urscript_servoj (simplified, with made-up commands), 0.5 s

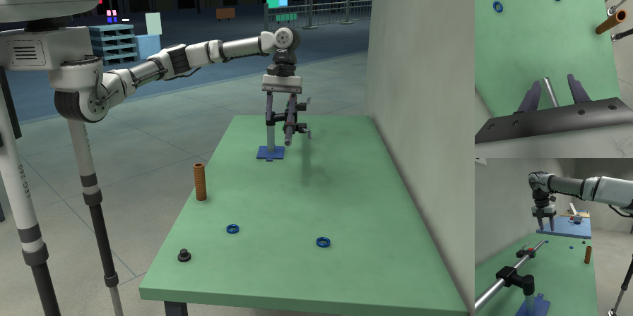R joints -69 97 81 84 70 100 78, 733 206 230, -8 -23 -97, -99 12 6, 52. Torso joints 657. Base. Camera 794 -946 578, -15 91 -38, 99 15 -4
servoj([-1.2022, 1.6905, 1.4201, 1.4645, 1.2207, 1.7456, 1.3601])
rq_move(134)
set_torso([0.657])
set_base([0.000, 0.000, 0.0000])

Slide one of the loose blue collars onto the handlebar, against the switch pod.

servoj([-1.1941, 1.5255, 1.4140, 1.7325, 1.0987, 1.6343, 1.2000])
rq_move(125)
set_base([0.000, 0.000, 0.0001])
